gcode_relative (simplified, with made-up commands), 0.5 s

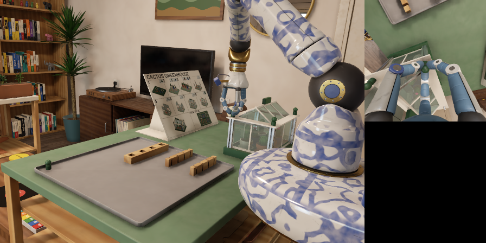R 438 -292 169, 1 -1 -100, 64 -77 1, 8, tips 0 -11 145, 10 6 144, -12 6 145. Base. Camera -59 727 410, 56 -79 -25, -80 -59 6

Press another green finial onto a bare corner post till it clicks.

G91 G1 X0.5 Y-0.2 Z13.6 A0.0 B0.0 C0.0 S23.1
M100 (thumb) 0.0 2.2 -1.2
M100 (index) -2.0 -0.9 -2.6
M100 (middle) 2.0 -1.5 -2.7
